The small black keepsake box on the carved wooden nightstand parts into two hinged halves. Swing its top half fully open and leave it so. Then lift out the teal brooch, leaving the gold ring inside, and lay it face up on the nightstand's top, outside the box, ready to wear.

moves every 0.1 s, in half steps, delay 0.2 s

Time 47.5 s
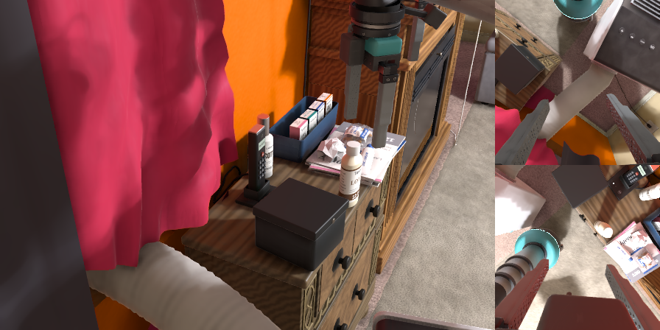C532 R571598508501600500471500596080e619545555 L541597430499600500528500404080e597550394

hold
R500504500 L500504500
R500518500e500518500 L500518500e500518500
R500534500e500534500 L500534500e500536500
R500546500e500544500 L500546500e499544499
R500550500e499546501 L500550500e500544497
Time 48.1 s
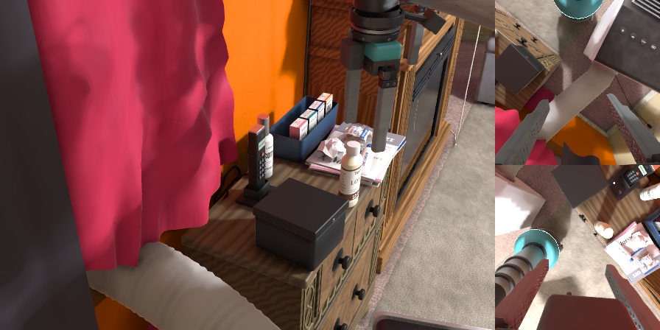C532 R571601508501600500471500596080e618547555 L541600430499600500528500404080e597552394

R500548500e499546501 L500548500e500544497
R500542500e500542500 L500542500e500542500
R500540500e500542500 L500540500e500542500
R500540500e500542500 L500540500e500542500
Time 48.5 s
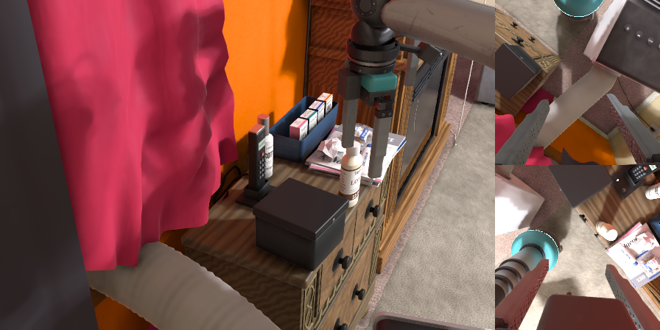C532 R571611508501600500471500596080e618557555 L541610430499600500528501404080e597562394

R500536500e501538499 L500538500e501538501
R500526500e503532497 L500526500e502532504
L500510500
hold
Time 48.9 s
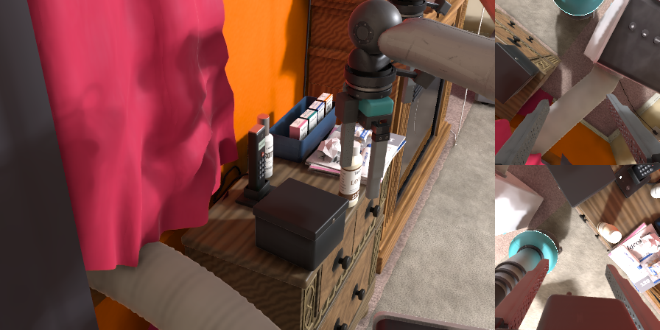C532 R571620508501600500471500596080e618566555 L541619430499600500528500404080e597571394

hold
hold
hold
R483508498499498501460 L505514513510488498460
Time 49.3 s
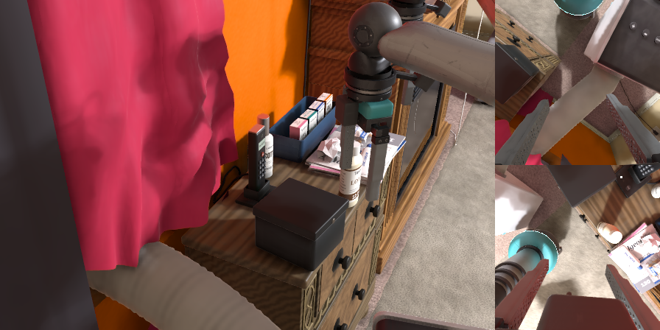C532 R571620508501600500471500596080e619567555 L541619430499600500528500404080e597573394

R463514493497496506460 L511530526523476496460
R443522488496492507460 L513544539534464493460
R432526486496490510460 L516552548542454493460
R426528486496492510460 L518556555545450493468
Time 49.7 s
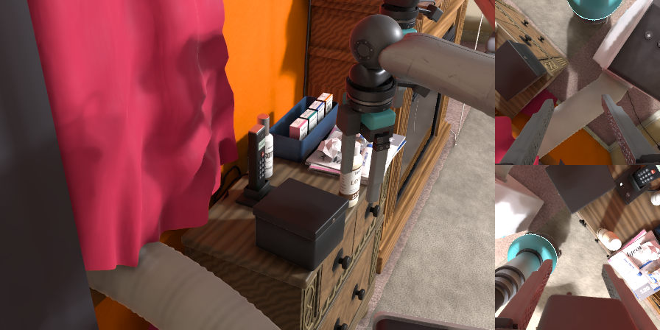C532 R566622507498600499469501595065e617567554 L542624434500599511540510409062e597575391

R426526486495492512460 L516556553545450493500
R426526486495490512460 L516554553545450493500
R426526486495490512466 L515552552545450493500
R427526484495490512500 L512552549545450493500e521548448
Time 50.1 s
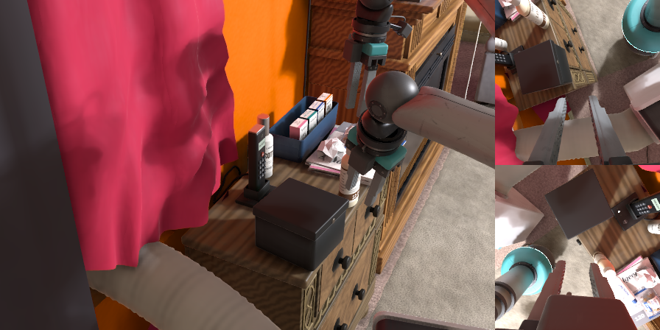C532 R550628503491600495462501593029e608566550 L545636446495590543570534437026e598585377

R427526484495490512500 L512552549545450493500e521544457
R426528486495492512500 L512552549545450493500e516534471
R430526487495492509500 L509548546545452493500
R447520489496494507500 L506532535535464494500e501494499
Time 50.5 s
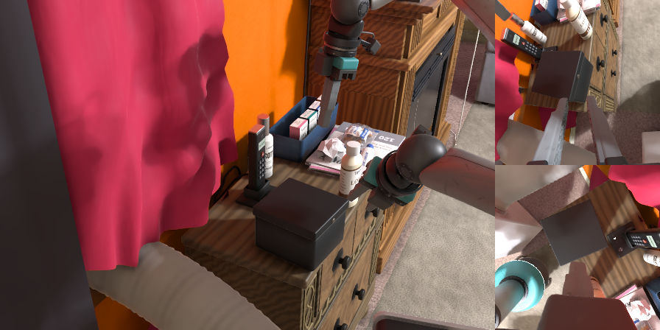C532 R534634500484598491455501589000e599566545 L548647457479572566588543481026e603595366

R466514493497496506500 L505520521523476496500e496484507
R476512497497496506500 L506516517517482497500e497504503
R479514497497496506500 L508518518517486497500e503554491
R477512495e497506500 L503516517517484497500e512592484
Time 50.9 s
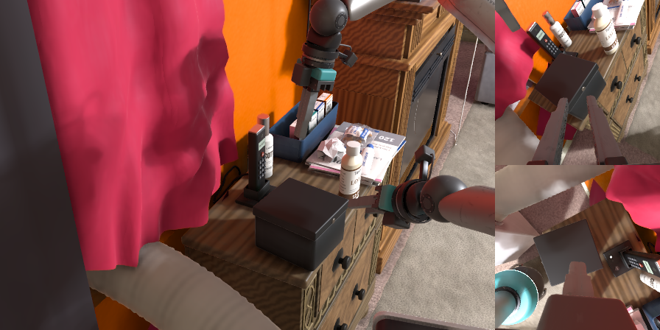C532 R523638498480597487451501587000e593568540 L550654463464557574590541513026e603595365

R474514495499498504500 L499518516517480497500e519608485
R472524495499496504500 L501524520521476498500e530632497
R470534497497494506500 L501530523525470496500
R472534495497494506500 L501530523525468496500
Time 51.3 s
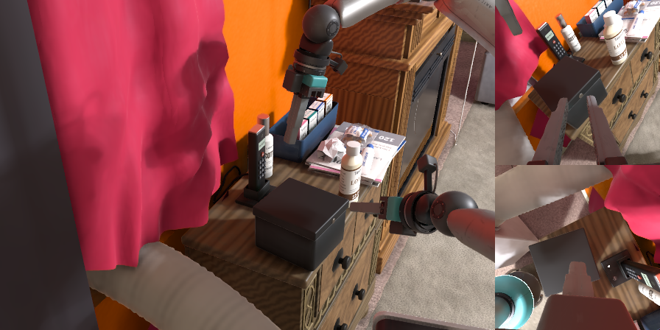C532 R518642497477596486449501586000e590570539 L551658467456549576589535529026e605612363

R480532498 L501528520524472498500
R487532499497498503500 L499526516521478498500
R492532500499498504500 L499524516518480498500e563598547
R492530503499498504500 L499524518518480498500e588614570
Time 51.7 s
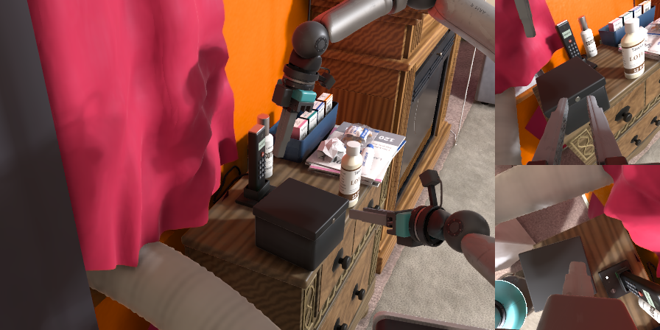C532 R513649496475595483446501584000e586573537 L551665472441536572581525553026e616642367

R493532502 L499528516520478496500e608616595
R494536500499498501500 L492536512523474496500e622602621
R496540502499498504500 L486544512524472498500e618576637
R494538503499498504500 L486544509523474496500e594544622
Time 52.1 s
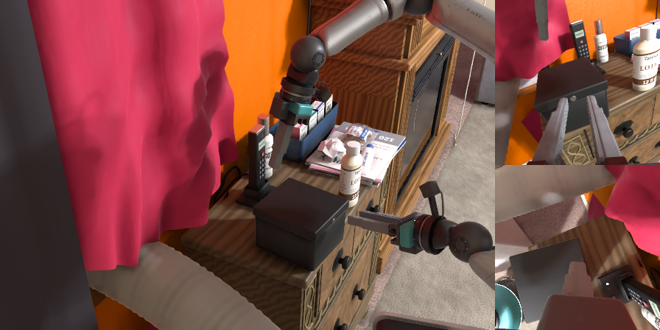C532 R511656497474595482445500583000e584576537 L550670475431527567572514568026e633664382

R496532502499498501500 L486536506518478495500e563518594
R497520500 L490522505513486498500e535506560
R499508501 L497510503e515502525
L500502500500498500500e505500507
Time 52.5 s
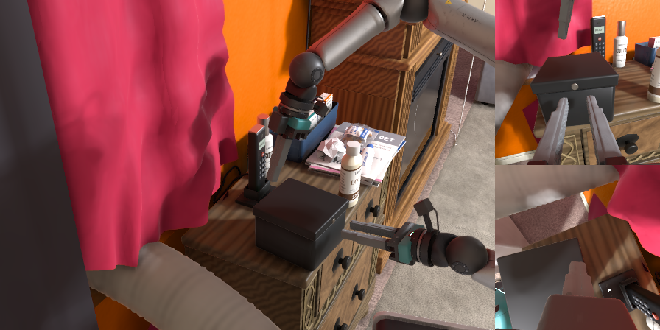C532 R510664497472594481443500582000e582580537 L547679476421520558559501581026e652675407

hold
hold
R500504500 L497502503501500501500
R499520507 L482510513507502510500e482498499
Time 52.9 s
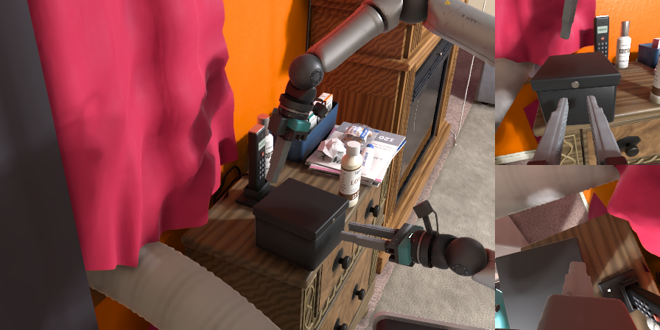C532 R510664497472594481443500582000e582580537 L547679476420519557558500582026e654675410

R496536513 L467516521512502517500e463494496
R496538510 L469512515508500512500e465494500
R499528504 L482504511503500506500e480496506
R500518500 L493498507
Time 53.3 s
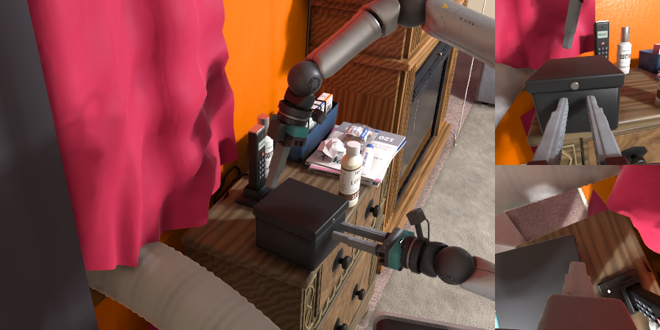C532 R510670499472594481443500582000e581582537 L542682479419510558558500581026e650675410

R501516499 L494492503
R506514497 L496492502
R510514495 L494494503
R514514494 L492498506e498498514
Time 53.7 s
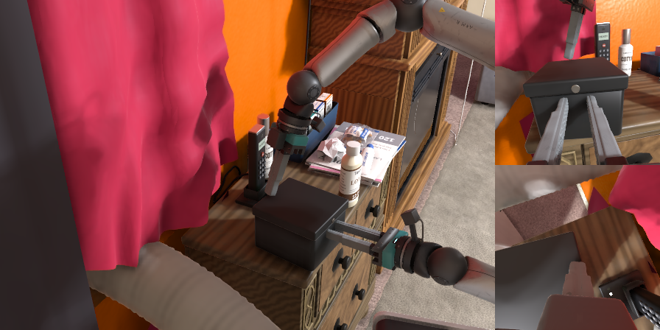C532 R510674499472594481443500582000e580585536 L540681480419509558558500581026e647674411

R519518491 L489496509
R522518491 L488496510
hold
R517520494
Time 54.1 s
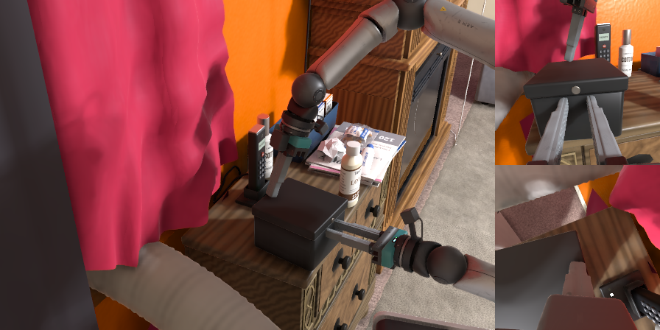C532 R511674498469593481444498583000e581584536 L540681481419509558558500581026e648674412

hold
R517522494 L489496509
R524530492 L482494513501504499500
R531542490 L477492519504508496500
R538548486498498490500 L475490521511508491500
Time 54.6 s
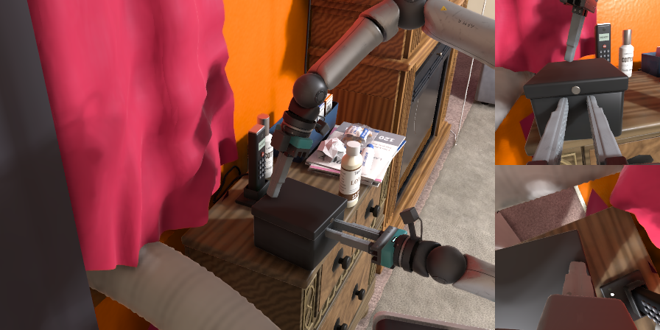C532 R511674498468593481444497583000e581584536 L539681481419509558558500581026e647674413

R543552486 L475488524518506489500
R543554486 L475488524524506486500
L477488525528504482500
L477486525528504479500
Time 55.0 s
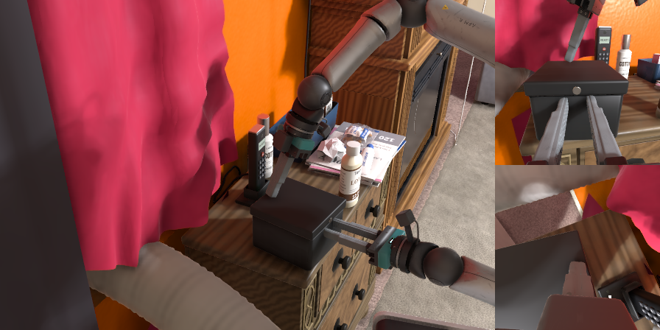C532 R510674498464591482444494583000e581583537 L539680481421508561560490579025e644673410

L477488525526506481500
L477488525518506487500
hold
L477490525506504497500
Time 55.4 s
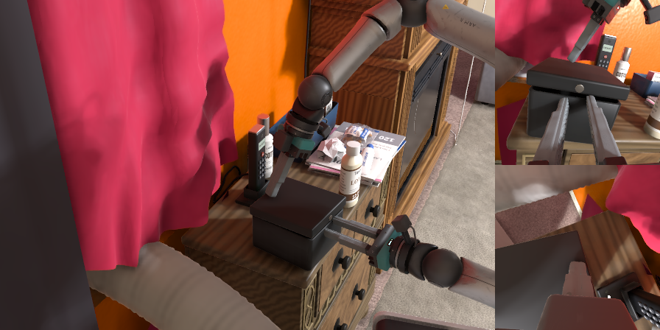C532 R510674499463591482444494583000e581583537 L539680481422507563558471576024e644673409

hold
hold
hold
Le462490497
hold
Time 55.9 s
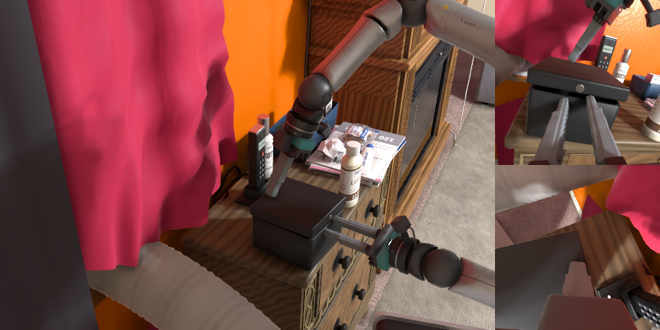C532 R510674499463591482444494583000e581583537 L539680481422507563558469575024e643673409

Le459486492
hold
Le459486494
R536544487498498485500 L481492521497502492500
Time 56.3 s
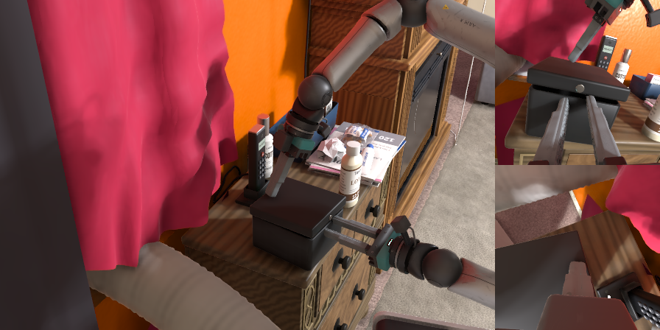C532 R510674499463591482444494583000e581583537 L539680481422507563558469575024e642673407

R524530492500498489500 L488494513488498483500
R517522494497500492500 L490494507482498478500e502500542
R511516497497500494500 L490492502477502478500e480494522
R507514498498500496500 L487482499470506491500e462488500
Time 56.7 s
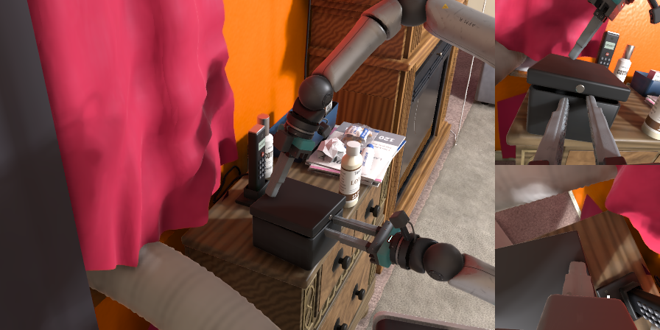C532 R510674499463591483444493583000e581582536 L539680481422515561555469578025e644673409

R506512500500500497500 L486470501468512508500e457486485
R506510500 L487466502470514518500
R506510503 L489468503474514522500
R511492521497498489500 L490476505485514516500
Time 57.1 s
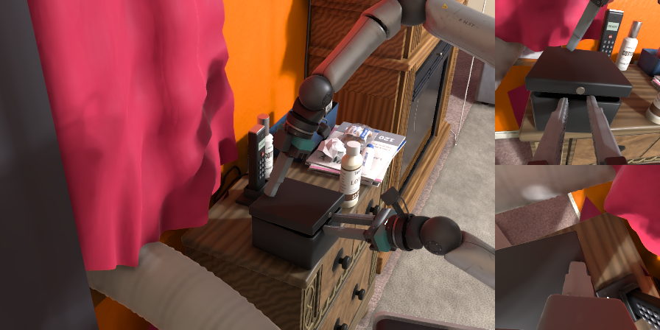C532 R509673499461590482445492583000e582582536 L539677481427534559557483580026e638672410

R520468546492498485500 L490480505495514506500
R533456555491498492500 L492482503499510501500
R549462551493498502500 L494484500
R561472546493500507500 L496484502499500499500
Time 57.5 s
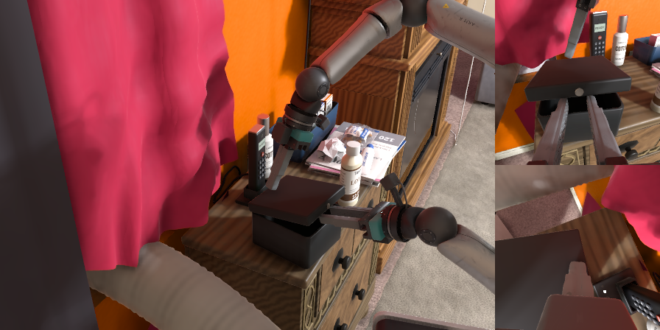C532 R511670504467592480444498583000e585583541 L537672482430534563567499575026e631669404

R561478537493500510500e599590578 L494482503497500497500
R556486519493500510500e590634559 L493480502
R550492508493500510500e578642531 L492480500499500499500
R548494507493500510500e570622510 L490478502497500497500
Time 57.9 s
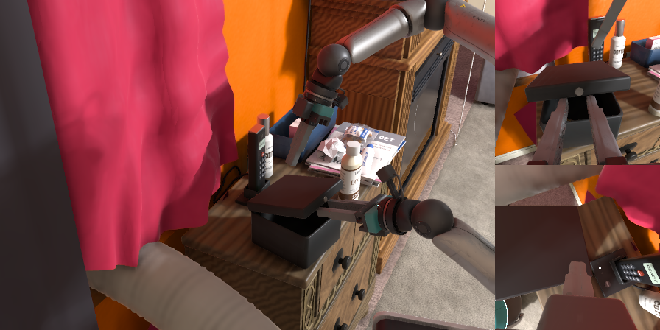C532 R523663513463589474443500582000e604594558 L536668482432536564568500573026e628667404

R551494509493502510500e569598499 L490478502e479486502
R558498491491502516500 L483470506496498496500e468480505
R561504469488500519500 L478462509494498495500
R536516449489500517500 L475460512496500496500
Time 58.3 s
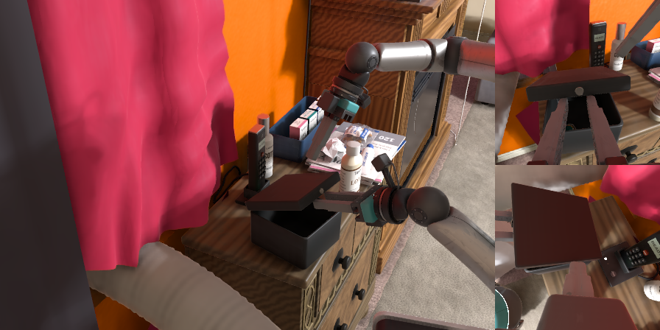C532 R534661514456584469443500582000e620622562 L534664483432538563568500573026e624665405

R500530432492500512500 L478468509496500496500
R482530434495500506500 L482480508
R480522451 L489488506499500499500
R486512471
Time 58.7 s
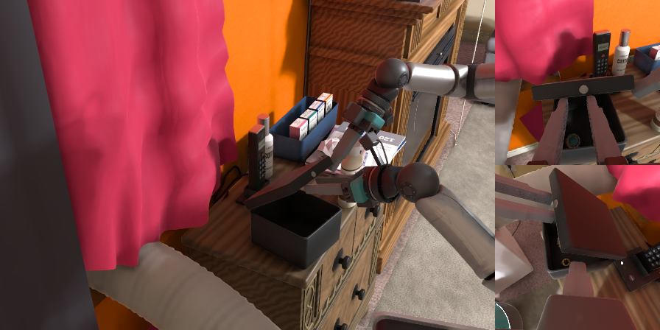C532 R541664503446575463443500582000e631635559 L529656485433543561568500574026e616659408

R494506489
hold
hold
hold
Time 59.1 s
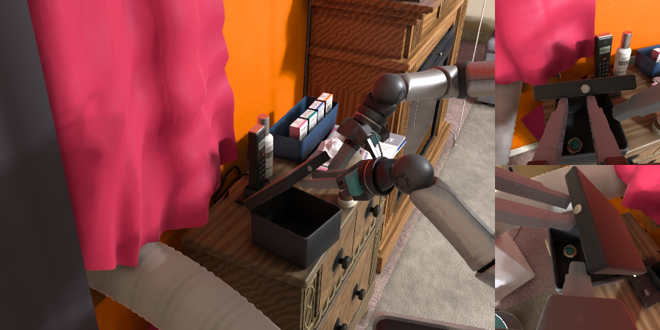C532 R538667496445574462443500582000e625633559 L527654485434544561568500574026e614657409

hold
R500496500 L515520492503502503500
R500492500 L531540485506504505500
R500490500 L531562488506504505500
R499490501 L521576498504502504500
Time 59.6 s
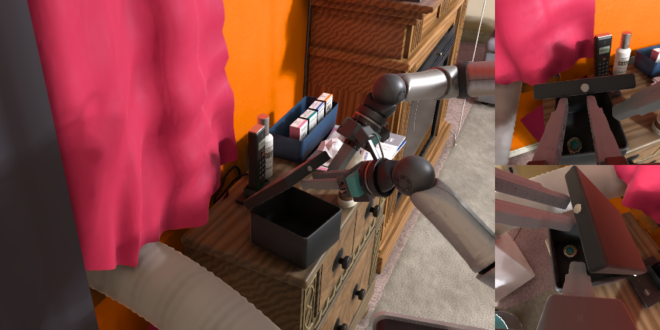C532 R538667496445574462443500582000e625633559 L529656485434543561568500573026e615659408

R497492503 L514580502503500503500
R496492502 L511572502
R492486506 L506550503501500501500
R486478512503500497500 L501530501
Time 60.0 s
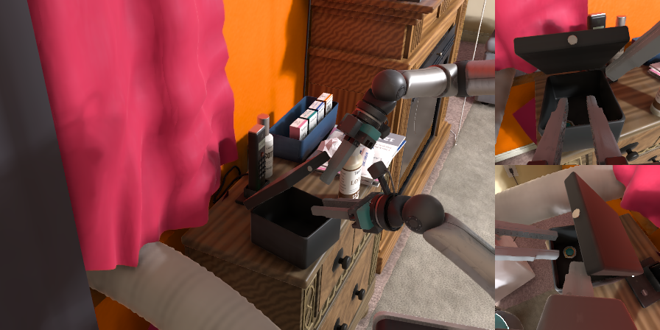C532 R538665496445574462443500582000e625632559 L534671483433538564569500572026e625665404

R474460522504500493500 L501514501
R459446533507500490500
R444446543508500488500
R434454551508498486500 L501514499
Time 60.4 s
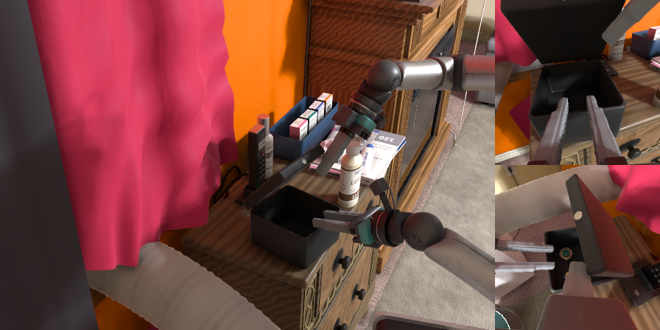C532 R535660499447576463443500582000e620628560 L534677484432536564569500572025e628667404

R435468552509498487500
R442480547510500490500e455358478
R455492537505502491500e461414472
R467498524503500494500e469458477
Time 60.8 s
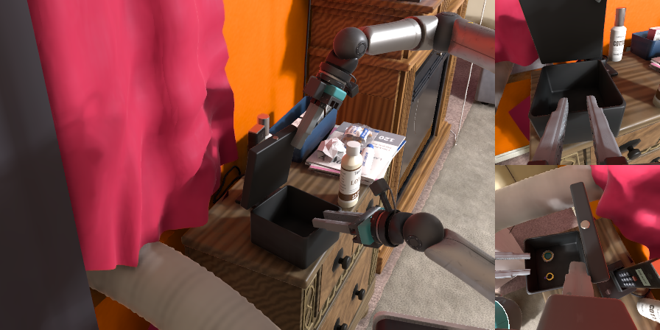C532 R522650510455584468442500582000e608600561 L534677484432536565569500572025e628667404

R477500516e481478485
R485500510
R492502506
hold
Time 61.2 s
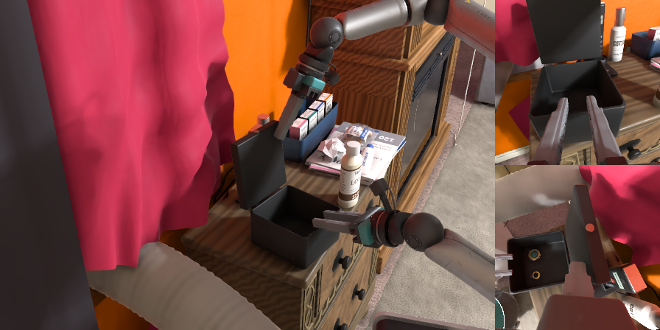C532 R514649516459587471443500582000e602587555 L534677484432536565569499572025e628667404

hold
R511502491501494501540 L501496499
R524504474504486501540 L503476497
R532510454511472497540 L518448484
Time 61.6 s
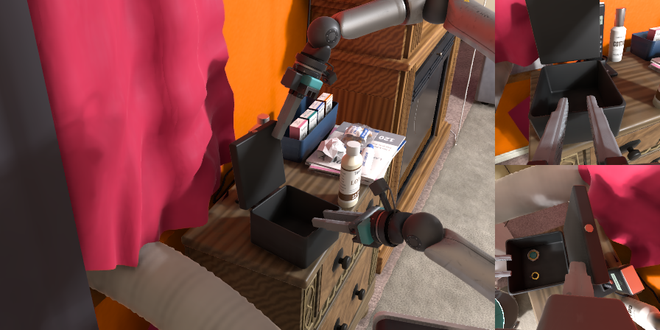C532 R513649517459587471443501582000e601587555 L534677484432535565569499572026e628667404

R529514439518460492540 L533434465
R520518434521454489500 L542434443
R515520437519454488500 L547436429
R512520440519454488500 L546444418
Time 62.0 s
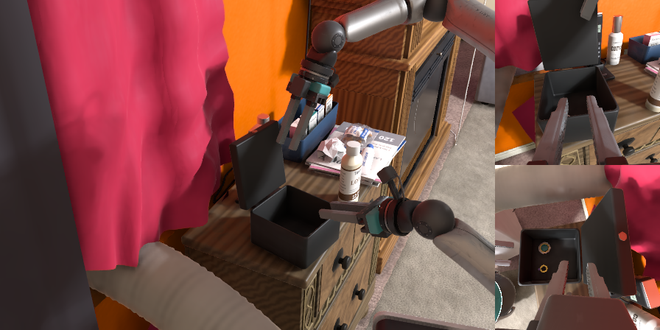C532 R519651508467590470427496569030e599584553 L538668480433537564569500572026e629667401

R511518442519454488500 L546450415500498500500
R511518442519456488500 L538460426
R511518444518458489500 L529470442
R508516453515462490500 L516482468
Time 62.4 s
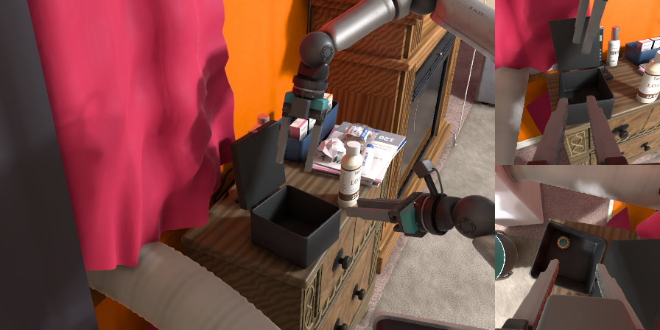C532 R522655495485596477408495539052e587577540 L549655463432537563568500573026e634667387

R507512466512472492500
R504508481507486495500
hold
hold
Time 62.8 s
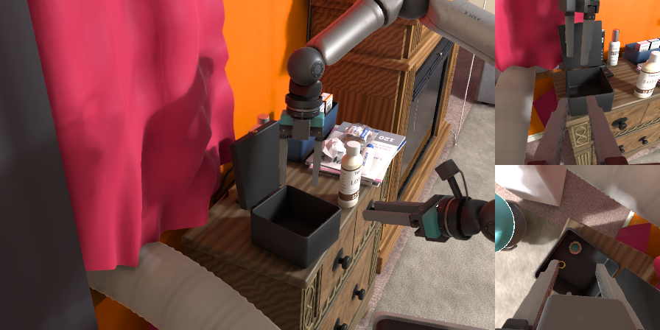C532 R524659485498599486401500511052e578576528 L553651456432537563568500573026e637666381

R500498503499500501500
hold
R500500500
R500504500 L499498499499500499522
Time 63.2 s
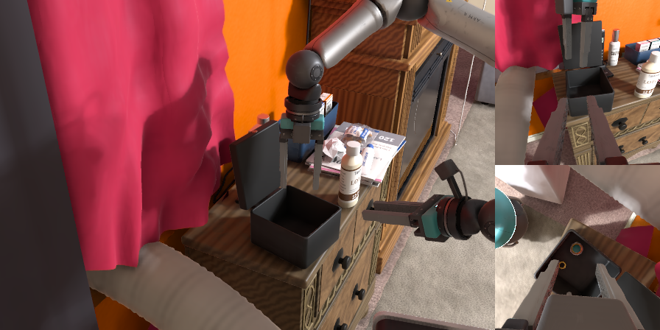C532 R524659484499599487400500509052e577576527 L553651456432537563568500573026e637666381

R500512500 L500482494494500492500
R499524501 L498462490490500485500
R499534501 L498444485484500479500
R500542503 L499432483479500475500
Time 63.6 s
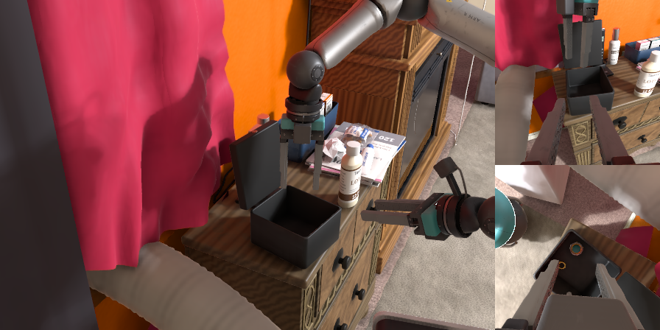C532 R524660484499599487400500509052e577576527 L553650455433540563568500573038e634665381

R500544503 L501426482478500471500
R500544503 L501428482478500471500
R499536501 L502438483481500477500e425404499
R499528501 L502452486485500481500e449414488
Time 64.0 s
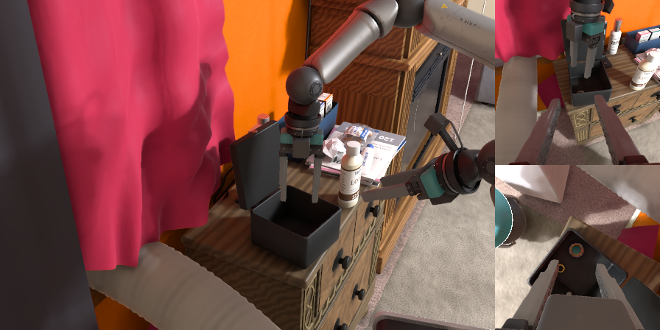C532 R524668485499599487400500509052e576580526 L553636452442560556568498573048e613650382

R500516500 L501474490491500489500e474446490
Le493484499
hold
hold
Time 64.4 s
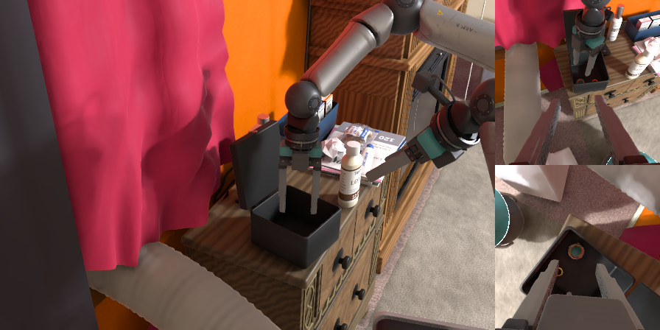C532 R524675485499599487400500509052e574583525 L553625449452573548568496573048e602633381

R500500500 L499502501
R500510500e500508497 L499510501e501510499
R500526500e500524497 L500526500e501526499
R501540501e500540500 L500542500e501540499
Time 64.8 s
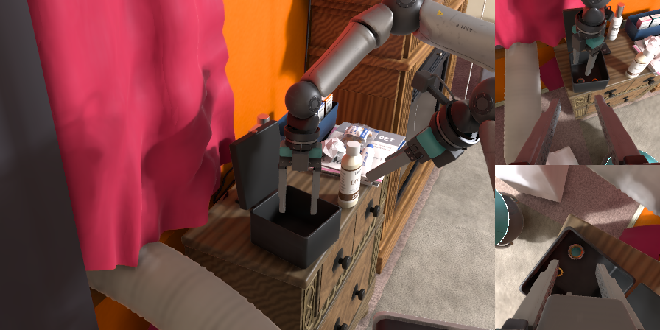C532 R524675485499599487400500509052e574583525 L553625449452573548568496573048e602633381

R501548501e499546499 L500548500e503546497
R500550500e499548499 L500550500e504548498
R500546500e499544499 L500546500e503544500
R500534500e501538501 L500534500e497536500
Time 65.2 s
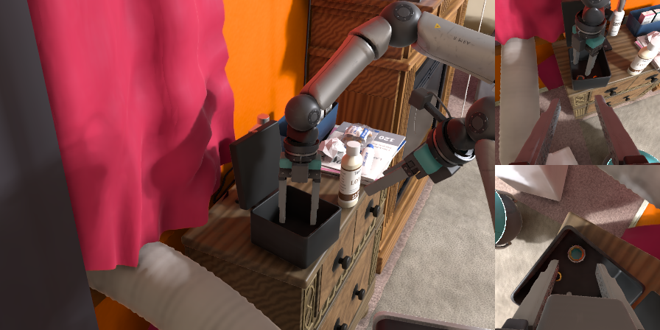C532 R524683485499599487400500509052e574590525 L553633449452573548568496573048e602641380

R500516500e501524501 L500516500e494520503
L500502500
hold
hold
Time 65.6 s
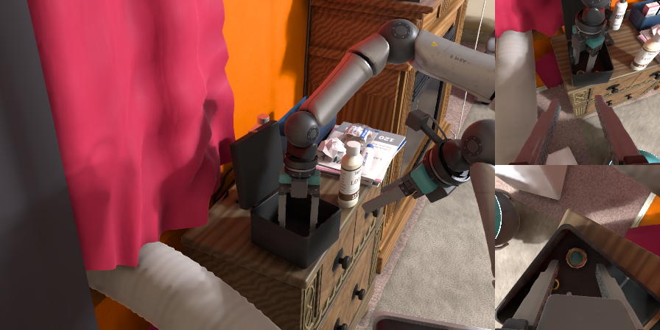C532 R524690485499599487400500509052e574598525 L553641449452573548568496573048e602649381

hold
R501518496
R503534491
R501540493
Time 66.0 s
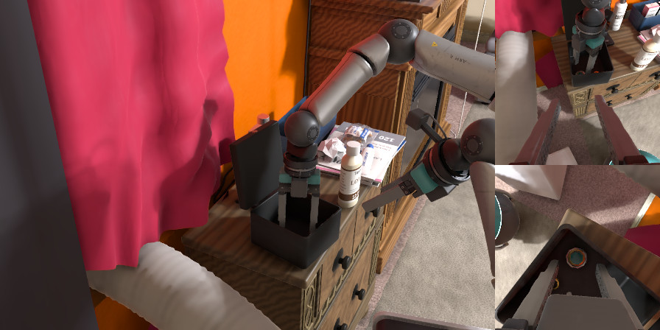C532 R524690485499599487400500509052e574598525 L553641449452573548568496573048e602649381

R498536496e488514483
R500528497e491502481
R500520500e492498482
hold
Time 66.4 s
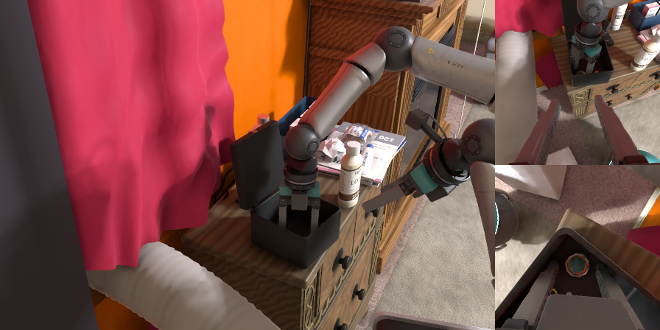C532 R524698484499599487400500509052e572601523 L553641449452573548568496573048e602649381

hold
hold
R500500500500500500478
hold
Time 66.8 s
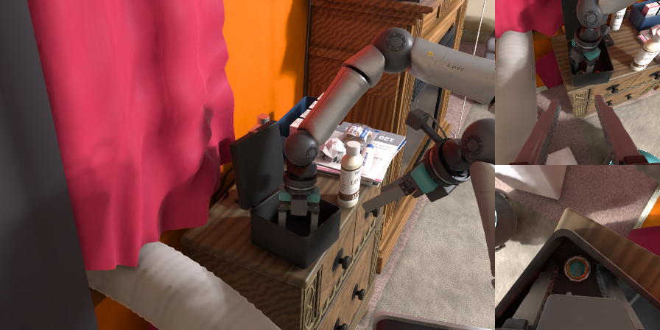C532 R524700483499599487400500509052e571601521 L553641449452573548568496573048e602649381

hold
hold
hold
hold
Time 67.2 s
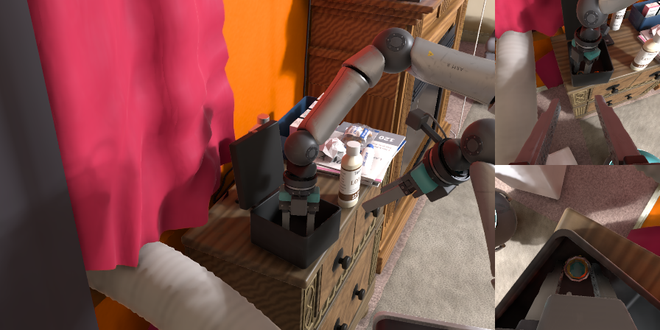C532 R524700483499599487400500509037e571601521 L553641449452573548568496573048e602649381

R500500500500500500492
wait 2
R500482503
R500460506
R500436506
R500420506
R502404504
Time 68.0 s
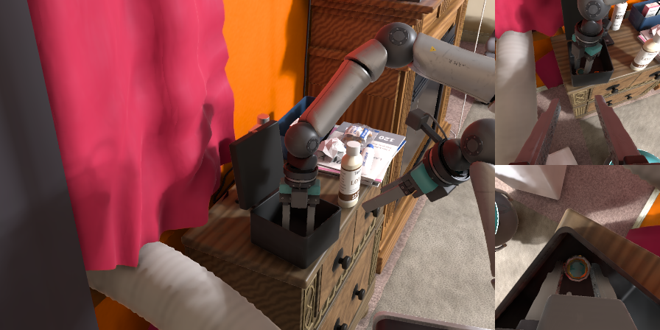C532 R524694484499599487400500509037e572599522 L553641449452573548568496573048e602649381

R505400513
R513418542
R520444573
R523474595e548496560
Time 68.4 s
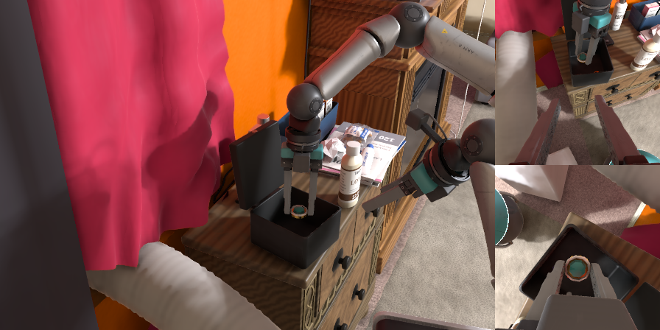C532 R525674487498599487400499509037e578590526 L553641449452573548568496573048e602649381

R524492604e548508560
R521500607e548522560
R517502608503500500500
R514502608
